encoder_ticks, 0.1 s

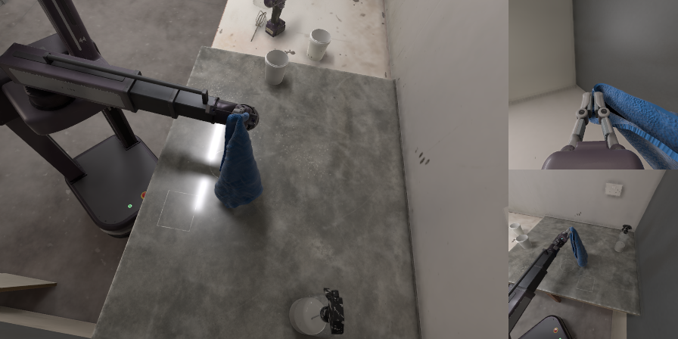R joints -34 113 97 -142 -92 -3, 683 284 1264, 31 -53 79, 40 -68 -61, 2. Torso joints 610. Camera 1000 -11 1809, -30 37 -88, 68 73 8
1661,113,97,428,1001,2015,2,610

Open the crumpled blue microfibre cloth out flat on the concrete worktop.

1615,112,97,406,976,1977,1,610
